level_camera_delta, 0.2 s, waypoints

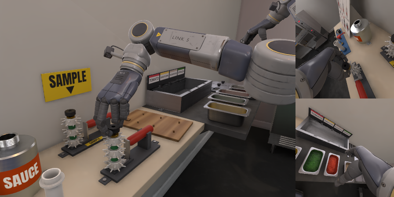R 504 35 921, 0 100 0, -61 0 79, 96, tips 15 -12 123, 21 106 124, 4 106 125, -13 107 122, -28 104 102. L -80 204 415, 0 100 0, 53 0 85, 31, tips 15 -24 124, 24 -70 125, 7 -70 125, -10 -40 66, -22 -39 59. Base. Camera 1133, 1 30 95, 100 -2 0

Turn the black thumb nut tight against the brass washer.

R500500500500500500500t500500500 L500500500500482500493t500496500i500505500m500505500r500500500l500500500 B500500500
